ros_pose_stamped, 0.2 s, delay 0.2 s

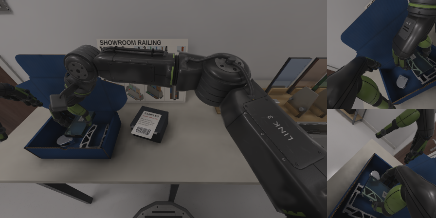R 358 280 123, 1 0 -100, 0 100 0, 49, tips 15 16 124, 21 79 125, 4 80 126, -13 80 122, -28 75 109. L 325 389 187, 0 0 -100, -100 0 0, 96, tips 15 12 123, 21 -106 124, 4 -106 125, -13 -107 122, -28 -104 102. Base. Head 0 45. Camera 102 4 445, 71 0 -71, 0 -100 0
right_pose: {position: {x: 0.3579, y: 0.2799, z: 0.1227}, orientation: {x: 0.002, y: 1.000, z: 0.000, w: 0.003}}
right_gripper: {position: 0.0489}
right_thumb: {thumb_x: 0.0153, thumb_y: 0.0156, thumb_z: 0.1243}
right_index: {index_x: 0.0209, index_y: 0.0793, index_z: 0.1254}
right_middle: {middle_x: 0.0038, middle_y: 0.0796, middle_z: 0.1256}
right_ring: {ring_x: -0.0128, ring_y: 0.0796, ring_z: 0.1215}
right_little: {little_x: -0.0276, little_y: 0.0752, little_z: 0.1088}
left_pose: {position: {x: 0.3251, y: 0.3892, z: 0.1866}, orientation: {x: 0.707, y: -0.707, z: 0.000, w: 0.001}}
left_gripper: {position: 0.0960}
left_thumb: {thumb_x: 0.0150, thumb_y: 0.0120, thumb_z: 0.1231}
left_index: {index_x: 0.0211, index_y: -0.1056, index_z: 0.1242}
left_middle: {middle_x: 0.0040, middle_y: -0.1062, middle_z: 0.1253}
left_ring: {ring_x: -0.0126, ring_y: -0.1069, ring_z: 0.1215}
left_little: {little_x: -0.0282, little_y: -0.1044, little_z: 0.1022}
base: {forward: 0.0000, left: 0.0000, turn_left: 0.000}
head: {pan: 0.001, tilt: 0.785}

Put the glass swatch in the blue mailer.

right_pose: {position: {x: 0.3581, y: 0.2801, z: 0.0732}, orientation: {x: 0.002, y: 1.000, z: 0.001, w: 0.002}}
right_gripper: {position: 0.0339}
right_thumb: {thumb_x: 0.0163, thumb_y: 0.0506, thumb_z: 0.1143}
right_index: {index_x: 0.0208, index_y: 0.0587, index_z: 0.1214}
right_middle: {middle_x: 0.0041, middle_y: 0.0686, middle_z: 0.1234}
right_ring: {ring_x: -0.0126, ring_y: 0.0742, ring_z: 0.1210}
right_little: {little_x: -0.0275, little_y: 0.0750, little_z: 0.1089}
left_pose: {position: {x: 0.3253, y: 0.3889, z: 0.1866}, orientation: {x: 0.707, y: -0.707, z: 0.000, w: 0.001}}
base: {forward: 0.0000, left: 0.0001, turn_left: 0.000}
